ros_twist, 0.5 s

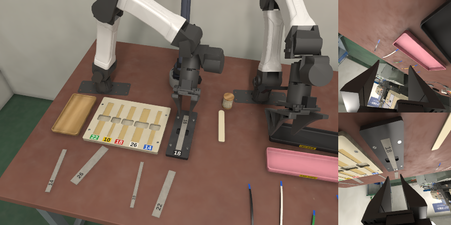R 239 21 80, 65 -8 -75, 13 99 1, 28. L 316 302 122, 62 -1 -78, -28 93 -23, 75. Camera 838 23 767, -66 -6 -75, -9 100 0

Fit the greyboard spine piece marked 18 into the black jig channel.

right_twist: {linear: {x: -0.016, y: 0.001, z: 0.029}, angular: {x: -0.01, y: 0.00, z: 0.00}}
right_gripper: {position: 0.028}
left_twist: {linear: {x: 0.000, y: 0.000, z: 0.000}, angular: {x: 0.00, y: 0.00, z: 0.00}}
left_gripper: {position: 0.075}
